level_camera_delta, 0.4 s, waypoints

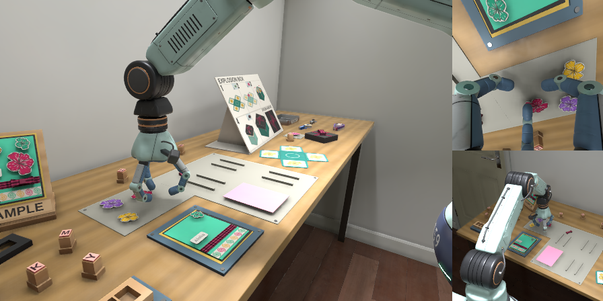R -148 288 560, 1 100 -1, -99 1 -13, 48, tips 0 -32 133, 28 16 132, -28 16 133. Base. Camera 308, 1 31 95, 100 -2 0

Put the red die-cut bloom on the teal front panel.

R458499529500469501501t500500500i500500500m500500500 B500500500
